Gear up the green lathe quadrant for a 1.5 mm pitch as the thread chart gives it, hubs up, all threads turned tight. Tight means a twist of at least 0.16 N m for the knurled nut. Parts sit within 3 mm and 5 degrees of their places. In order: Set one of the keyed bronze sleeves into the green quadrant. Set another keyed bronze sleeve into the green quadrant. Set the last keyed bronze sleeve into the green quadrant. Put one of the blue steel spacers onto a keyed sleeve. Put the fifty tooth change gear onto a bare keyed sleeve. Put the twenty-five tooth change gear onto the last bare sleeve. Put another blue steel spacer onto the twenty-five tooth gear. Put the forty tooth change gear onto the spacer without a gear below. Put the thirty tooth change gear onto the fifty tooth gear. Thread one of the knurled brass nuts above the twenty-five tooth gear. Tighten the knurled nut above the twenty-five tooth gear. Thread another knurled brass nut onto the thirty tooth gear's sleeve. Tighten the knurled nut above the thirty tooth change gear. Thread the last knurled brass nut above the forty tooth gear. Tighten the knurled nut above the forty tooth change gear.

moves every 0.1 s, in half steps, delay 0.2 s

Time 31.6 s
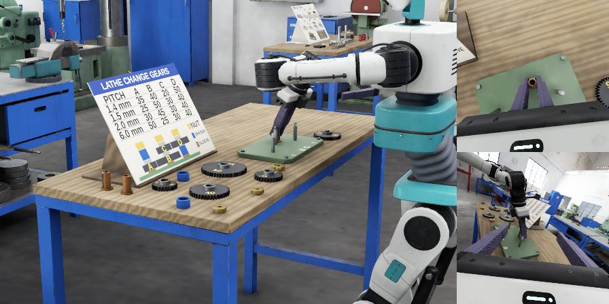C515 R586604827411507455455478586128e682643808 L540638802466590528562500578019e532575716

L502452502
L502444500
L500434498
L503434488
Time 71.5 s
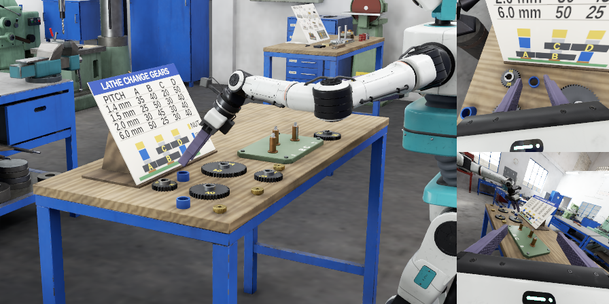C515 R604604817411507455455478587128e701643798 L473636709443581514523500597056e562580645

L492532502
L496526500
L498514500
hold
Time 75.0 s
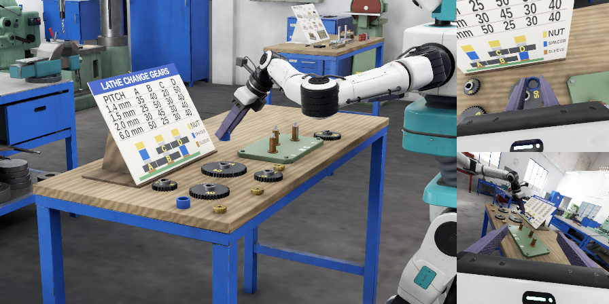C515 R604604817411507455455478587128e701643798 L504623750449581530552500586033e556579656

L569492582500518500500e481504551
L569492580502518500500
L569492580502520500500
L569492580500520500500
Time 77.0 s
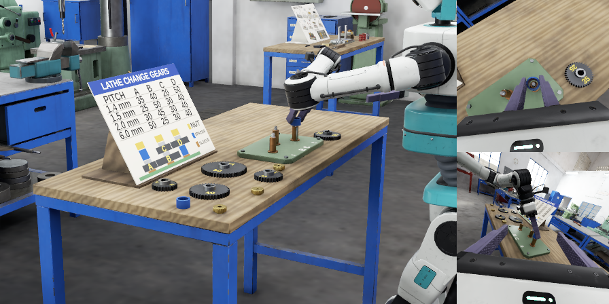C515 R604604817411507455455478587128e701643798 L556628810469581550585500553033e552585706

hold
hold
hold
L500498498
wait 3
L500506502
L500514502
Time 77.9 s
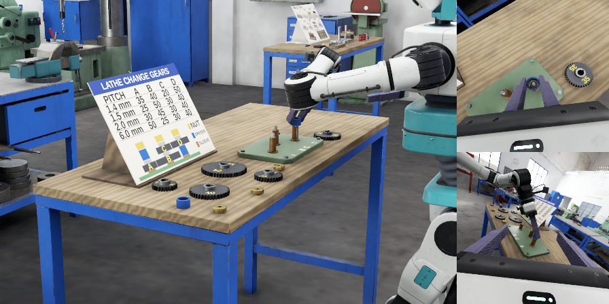C515 R604604817411507455455478587128e701643798 L556628809469581550585500553033e552585705

L500520502500502502500
L500522500
L500516500
hold
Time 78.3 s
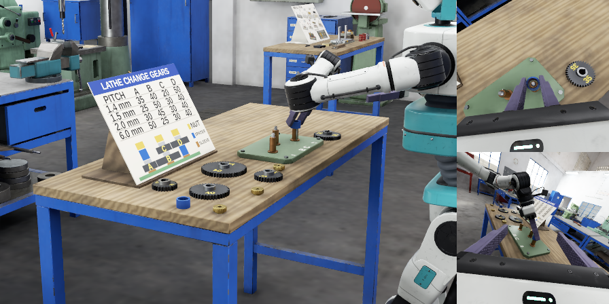C515 R604604817411507455455478587128e701643798 L555632810469580551585500552033e552587705

L500498500
hold
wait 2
L500512500
L500524500
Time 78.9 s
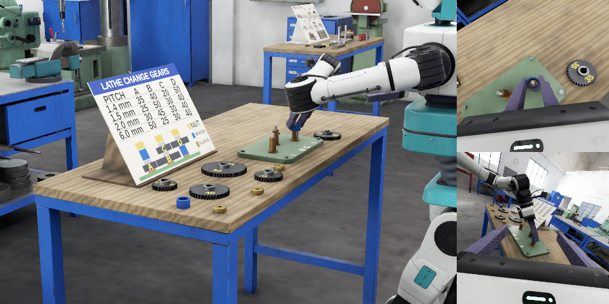C515 R604604817411507455455478587128e701643798 L555632810469580551585500552033e552587705

L500530500
L500528500
L500524500
L500516500
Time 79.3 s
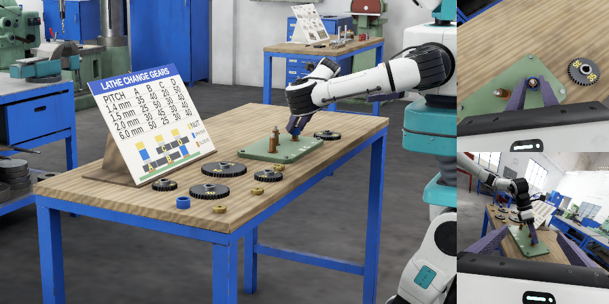C515 R604604817411507455455478587128e701643798 L555637810469580551585500552033e553590705

L500508500
hold
hold
L500502498
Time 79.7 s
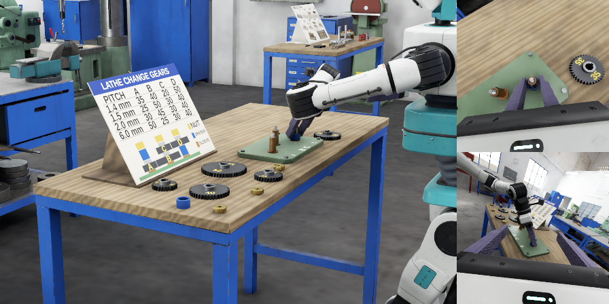C515 R604604817411507455455478587128e701643798 L555640810469580551585500552033e553591704

L500500498498498500523
hold
L500500502500500500500
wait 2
L500498500
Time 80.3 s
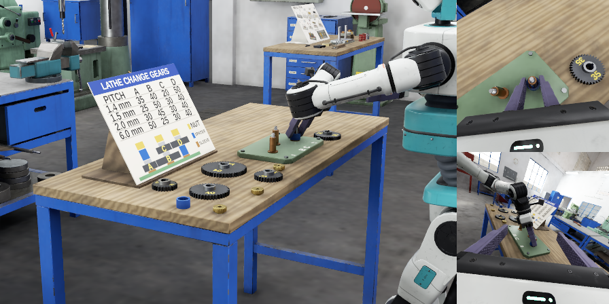C515 R604604817411507455455478587128e701643798 L555640810469581550585500553045e553591705

L500496500
L502480498
L502462494
L505438490e488462499
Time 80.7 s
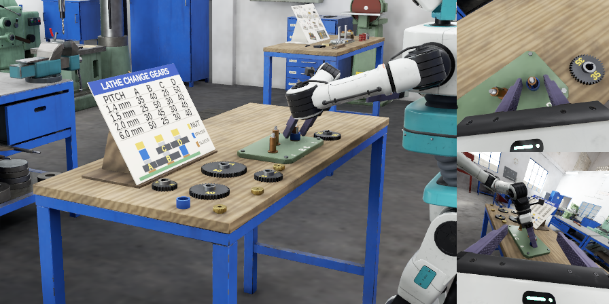C515 R604604817411507455455478587128e701643798 L555639810469581550585500553056e553591705

L503420486
L488424465498492500500
L469444444498484498500
L452470427500480498500
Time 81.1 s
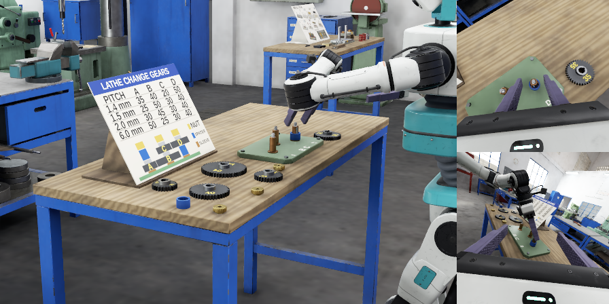C515 R604604817411507455455478587128e701643798 L556625807468580550585500553056e550582703

L443490416500476500500
L439500412498474500500
L439500412498474500500
L439500412498474498500
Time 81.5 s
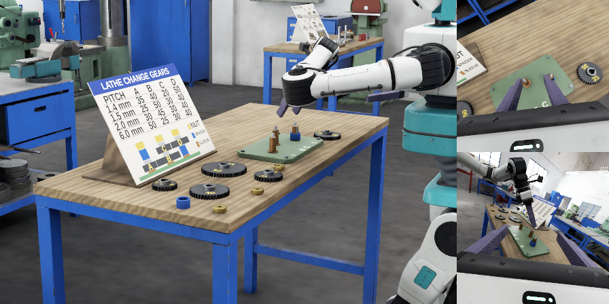C515 R604604817411507455455478587128e701643798 L545619790461581544575500566056e549581689

L439500412500474498500
L439498412500474500500
L441498412498472500500e512488439
L441498412498472500500e514484439
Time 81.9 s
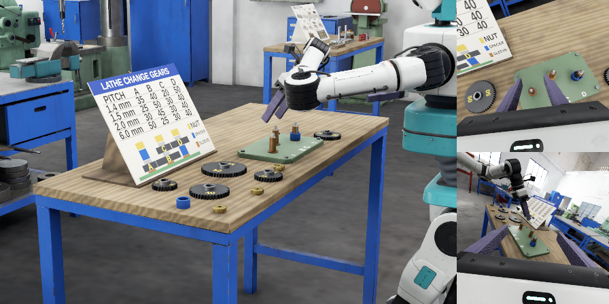C515 R604604817411507455455478587128e701643798 L532619771454581536560499580056e550580672

L439498412498474500500
L441500412498474500500
L441500412500474500500
L441510414500474500500
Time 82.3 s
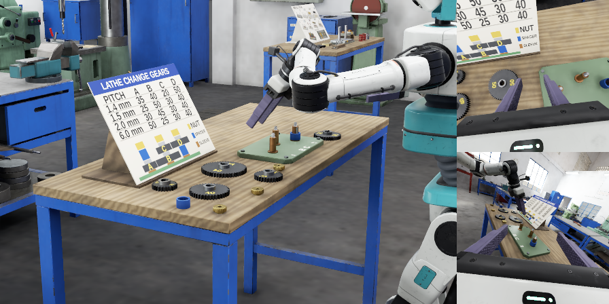C515 R604604817411507455455478587128e701643798 L519618751448582525543500590056e554578659

L443520422498476500500
L451540445498484500500
L464552470500490500500
L477550487
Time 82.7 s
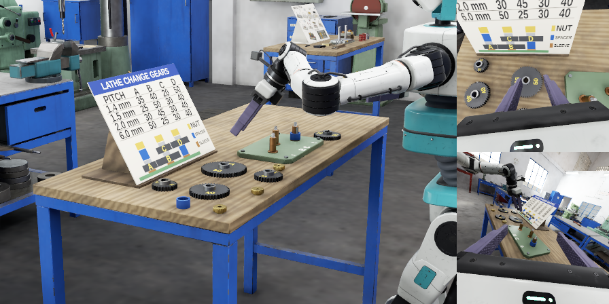C515 R604604817411507455455478587128e701643798 L506621734445582515526500597056e558578650

L488538497
L496520502
hold
L500500500
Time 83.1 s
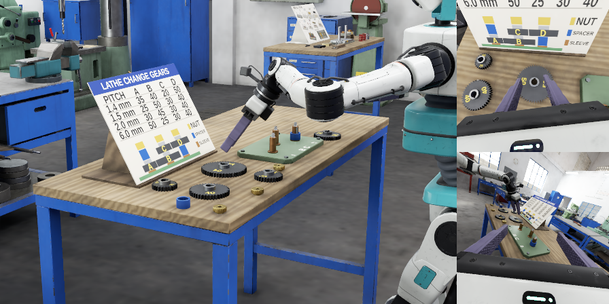C515 R604604817411507455455478587128e701643798 L502631731444582513523500597056e559581650

hold
L500504500
L492518502
L484532503
L484538503
